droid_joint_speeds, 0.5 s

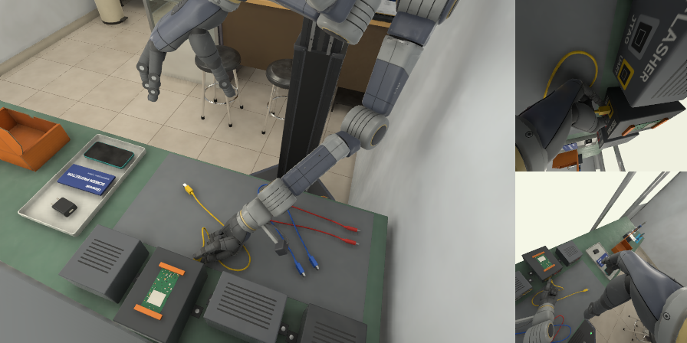R joints -63 90 55 84 -110 -98 41, 488 -125 440, 2 5 -100, 36 -93 -4, 96, tips 15 -12 123, 21 106 124, 4 106 125, -13 107 122, -28 104 102. L joints -17 27 -17 52 33 -32 151, 599 -110 45, 70 -71 -6, 7 -1 100, 8, tips 14 -31 124, 15 -65 126, 7 -44 68, -10 -41 60, -22 -40 55. Torso joints 653. Base. Camera 801 85 706, -59 -18 -78, -33 94 3

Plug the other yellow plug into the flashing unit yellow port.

[0.00, 0.00, 0.00, 0.00, 0.00, 0.00, 0.00, 0.00, 0.000, 0.000, 0.000, 0.000, 0.000, 0.000, 0.000, 0.000, 0.000, 0.000, 0.000, 0.000, 0.000, 0.000, 0.000, 0.17, -0.29, 0.00, 0.63, -0.14, -0.32, -0.14, 0.91, 0.000, 0.000, 0.000, 0.000, 0.000, 0.000, 0.000, -0.001, 0.003, 0.000, -0.001, 0.004, 0.002, 0.000, 0.003, 0.000, 0.000, 0.000, 0.000]
